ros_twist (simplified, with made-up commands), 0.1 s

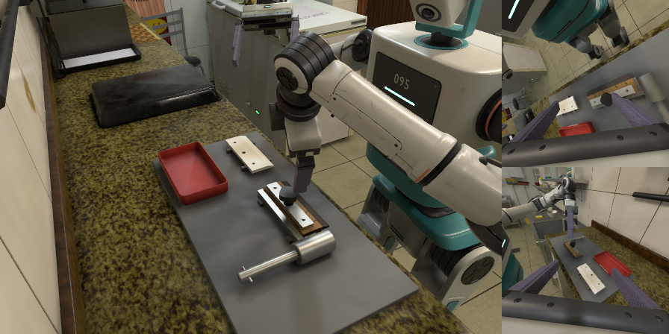R 365 -244 224, 41 78 -48, 86 -50 -7, 128. L 423 62 144, -18 -47 -87, 20 85 -50, 128. Base. Camera 683 609 543, -25 -78 -58, -94 33 -5

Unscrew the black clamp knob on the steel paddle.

right_twist: {linear: {x: 0.000, y: 0.000, z: 0.000}, angular: {x: 0.00, y: 0.00, z: 0.00}}
right_gripper: {position: 0.128}
left_twist: {linear: {x: 0.021, y: 0.002, z: -0.049}, angular: {x: 0.52, y: -0.49, z: -0.69}}
left_gripper: {position: 0.128}
cmd_vel: {linear: {x: 0.000, y: 0.000}, angular: {z: 0.00}}
